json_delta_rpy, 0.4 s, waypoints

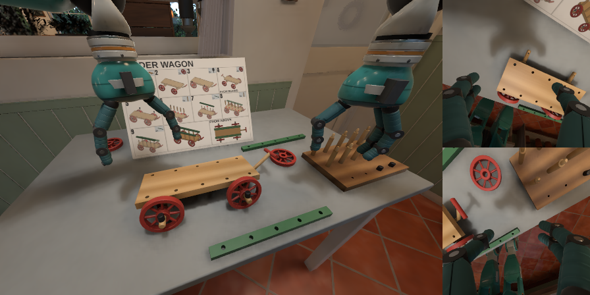R 428 -262 876, -3 1 -100, -27 -96 0, 75, tips 0 -46 145, 12 45 147, -12 45 147. L 458 141 879, -12 -3 -99, 57 -82 -4, 122, tips 0 70 145, 12 -69 147, -12 -69 147. Base. Head -3 36. Camera 196 -4 1050, 81 -4 -58, -5 -100 0

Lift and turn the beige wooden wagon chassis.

{"right": {"position": {"x": 11.6, "y": -46.7, "z": 2.0}, "rotation": {"roll": 0.1, "pitch": -2.2, "yaw": -4.5}, "thumb": {"thumb_x": 0.0, "thumb_y": -0.3, "thumb_z": 0.0}, "index": {"index_x": 0.0, "index_y": 0.4, "index_z": 0.0}, "middle": {"middle_x": 0.0, "middle_y": 0.0, "middle_z": -0.2}}, "left": {"position": {"x": 6.9, "y": -60.4, "z": 0.0}, "rotation": {"roll": 4.2, "pitch": 2.2, "yaw": 28.9}, "thumb": {"thumb_x": 0.0, "thumb_y": -0.4, "thumb_z": 0.1}, "index": {"index_x": 0.0, "index_y": 0.1, "index_z": 0.1}, "middle": {"middle_x": 0.0, "middle_y": 0.1, "middle_z": 0.1}}, "base": {"forward": 0.1, "left": 0.1, "turn_left": 0.0}, "head": {"pan": -0.9, "tilt": -0.5}}
